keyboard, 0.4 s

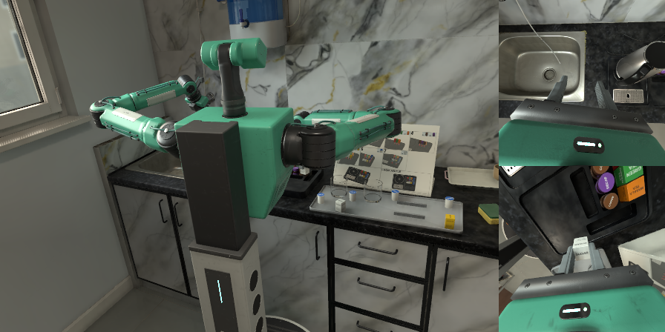R 181 681 1552, 0 100 0, 70 0 72, 28. L -259 460 1777, 24 81 53, 79 15 -59, 56. Base. Camera 804, -4 39 92, 99 10 0

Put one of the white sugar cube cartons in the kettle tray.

R> a55 f17 w73 q12 x2
